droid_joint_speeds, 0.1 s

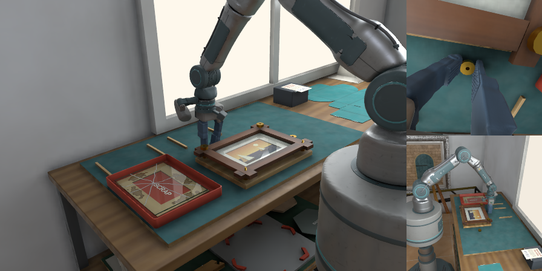R joints -18 48 96 6 35 9, 580 198 25, -1 6 -100, -9 99 6, 23. Torso joints 227. Base. Camera -416 672 557, 83 -39 -40, -45 -89 -6

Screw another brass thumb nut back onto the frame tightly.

[0.00, -0.15, 0.02, -0.02, 0.12, 0.02, 0.82, 0.000, 0.000, 0.000, 0.00]
